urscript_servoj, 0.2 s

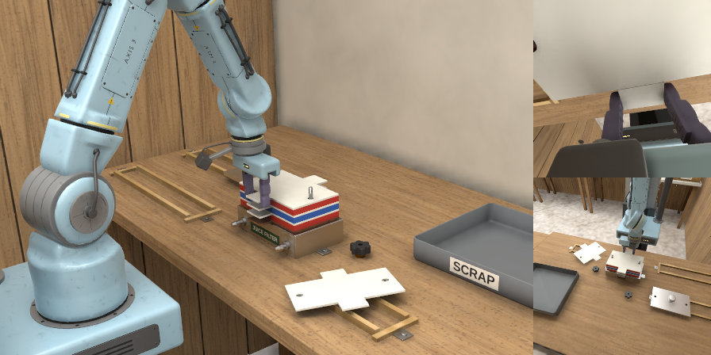R joints -11 25 1 127 -9 32 5, 446 81 103, 1 0 -100, 1 -100 0, 43. Torso joints 522. Base. Camera -273 -1059 634, 52 78 -35, 82 -57 -5
servoj([-0.1923, 0.4440, 0.0185, 2.2145, -0.1627, 0.5516, 0.0803])
rq_move(104)
set_torso([0.522])
set_base([0.000, 0.000, 0.0000])

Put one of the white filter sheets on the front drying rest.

servoj([-0.1921, 0.4392, 0.0187, 2.2136, -0.1642, 0.5580, 0.0785])
rq_move(136)
